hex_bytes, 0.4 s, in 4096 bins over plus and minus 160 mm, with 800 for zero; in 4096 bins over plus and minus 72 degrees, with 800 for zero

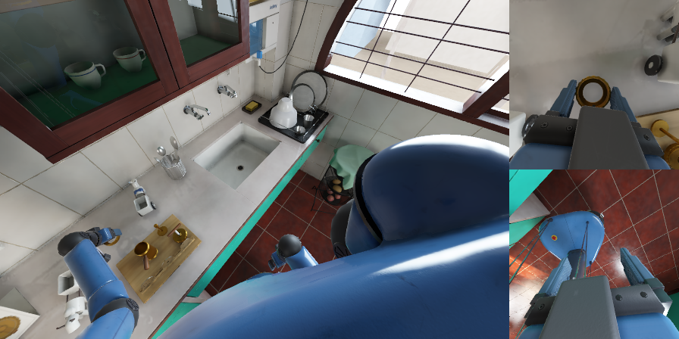R 116 851 154, 0 100 0, 88 0 48, 94. L -642 824 242, -23 90 36, 84 0 55, 64. Base. Camera 1703, 0 80 60, 100 0 0

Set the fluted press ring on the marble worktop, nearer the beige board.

8008018058008008000006C19369617CD8208766FA800800800
